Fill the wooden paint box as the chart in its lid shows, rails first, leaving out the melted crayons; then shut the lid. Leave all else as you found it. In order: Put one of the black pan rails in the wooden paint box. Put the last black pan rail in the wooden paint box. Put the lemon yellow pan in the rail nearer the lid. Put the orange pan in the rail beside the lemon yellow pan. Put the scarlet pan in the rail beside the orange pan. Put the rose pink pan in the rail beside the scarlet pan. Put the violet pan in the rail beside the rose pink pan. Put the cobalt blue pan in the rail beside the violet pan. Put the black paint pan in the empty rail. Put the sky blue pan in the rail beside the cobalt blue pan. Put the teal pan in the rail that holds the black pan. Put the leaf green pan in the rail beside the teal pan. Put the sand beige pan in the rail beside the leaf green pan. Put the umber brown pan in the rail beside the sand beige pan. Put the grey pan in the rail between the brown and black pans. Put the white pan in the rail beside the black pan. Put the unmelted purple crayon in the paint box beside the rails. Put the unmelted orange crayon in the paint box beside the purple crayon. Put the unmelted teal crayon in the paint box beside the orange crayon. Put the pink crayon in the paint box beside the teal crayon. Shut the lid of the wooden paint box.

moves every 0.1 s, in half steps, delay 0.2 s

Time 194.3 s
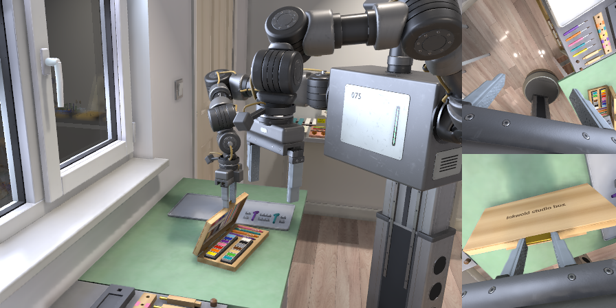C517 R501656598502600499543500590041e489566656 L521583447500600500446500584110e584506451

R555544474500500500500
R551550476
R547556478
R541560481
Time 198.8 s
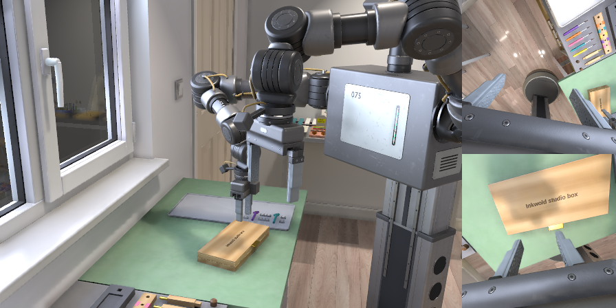C517 R511658582500600500543500590055e478565626 L521583447500600500446500584110e584506451

hold
hold
hold
hold
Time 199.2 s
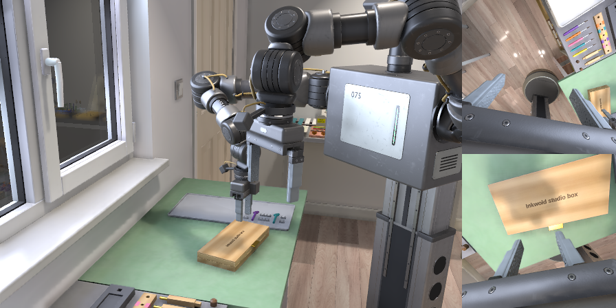C517 R511658582500600500543500590055e478565626 L521583447500600500446500584110e584506451

done
